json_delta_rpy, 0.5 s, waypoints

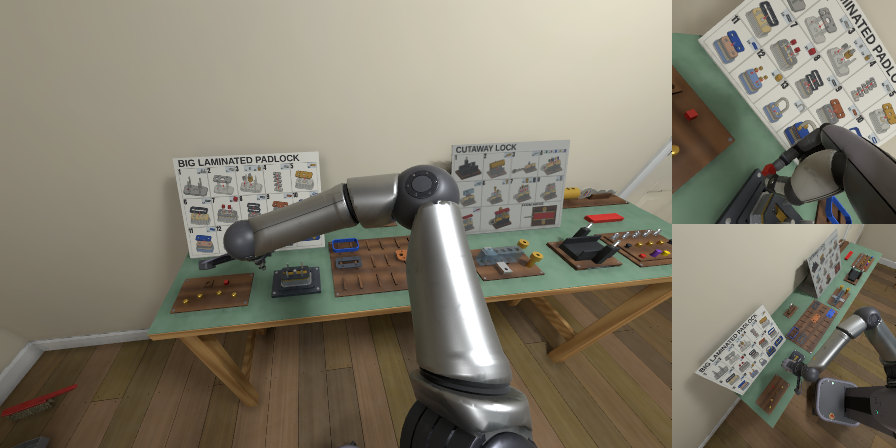R 546 -92 92, 2 0 -100, 92 -39 2, 1, tips 12 29 104, 13 48 105, 5 37 55, -8 34 49. Base. Head -32 40. Camera 123 -47 542, 65 -41 -64, -53 -85 0

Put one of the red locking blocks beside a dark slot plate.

{"arm": {"position": {"x": -31.0, "y": -59.2, "z": -2.3}, "rotation": {"roll": 0.0, "pitch": -0.6, "yaw": -5.5}, "thumb": {"thumb_x": 1.0, "thumb_y": 10.3, "thumb_z": -3.2}, "index": {"index_x": 1.7, "index_y": -10.1, "index_z": -3.7}, "middle": {"middle_x": 0.0, "middle_y": 1.0, "middle_z": -2.3}, "ring": {"ring_x": 0.0, "ring_y": 0.5, "ring_z": -0.5}}, "base": {"forward": -0.1, "left": 0.0, "turn_left": 0.0}, "head": {"pan": 0.2, "tilt": 0.0}}
